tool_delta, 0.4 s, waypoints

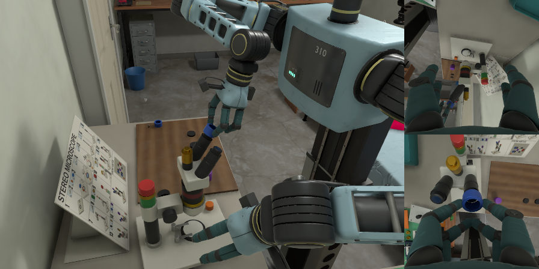R 51 442 636, -26 97 -6, -26 -1 96, 27, tips 19 -20 130, 19 23 132, -19 4 126, -19 -5 126. L 64 464 337, -25 84 49, -89 0 -46, 112, tips 19 66 131, 19 -66 131, -19 -66 131, -19 66 131. Base. Camera 811, 1 59 81, 100 -1 0

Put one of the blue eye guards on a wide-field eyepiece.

R504500512500500500485t499533483i499450465m500471477r500530477 L500500500 B500500500
